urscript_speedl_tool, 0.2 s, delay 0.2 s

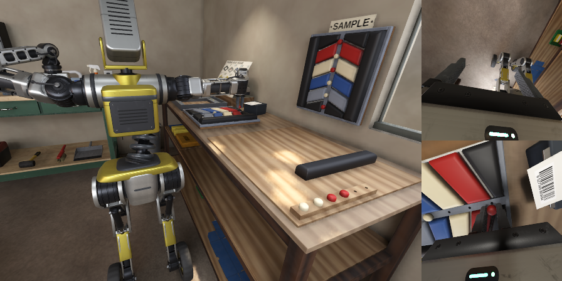R 203 291 1305, 0 100 0, 92 0 38, 20. L -698 206 924, 0 100 0, 92 0 40, 110. Base. Camera 364, 1 39 92, 100 -3 0

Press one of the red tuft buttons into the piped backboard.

speedl(in_tool([0.005, 0.002, 0.026, 0.00, 0.00, 0.00]), a=5) # right
rq_move(255) # right
speedl(in_tool([0.000, 0.000, 0.000, 0.00, 0.00, 0.00]), a=5) # left
rq_move(0) # left
set_base([0.000, 0.000, 0.00])
